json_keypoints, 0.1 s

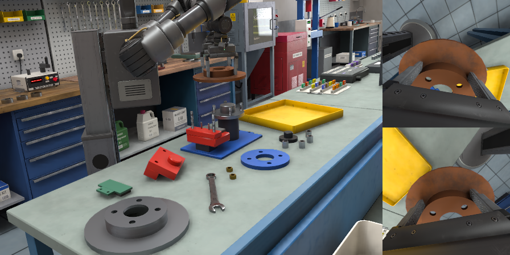R 424 98 204, -1 11 -99, -100 -1 1, 110. L 422 205 207, -1 -12 -99, 100 2 -1, 110. Base. Camera 70 -1521 459, 12 95 -29, 99 -14 -7
{"right": {"points": [425.3, 85.2, 323.8, 489.2, 98.7, 204.0, 359.2, 97.2, 205.0]}, "left": {"points": [423.8, 220.0, 326.1, 487.4, 206.9, 206.1, 357.5, 204.0, 207.9]}, "base": [0.0, 0.0, 0.000]}

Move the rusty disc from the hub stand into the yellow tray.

{"right": {"points": [422.2, 88.9, 333.1, 486.6, 109.7, 214.7, 357.0, 108.6, 214.9]}, "left": {"points": [421.2, 211.7, 334.0, 485.9, 191.7, 215.6, 356.3, 189.7, 216.0]}}
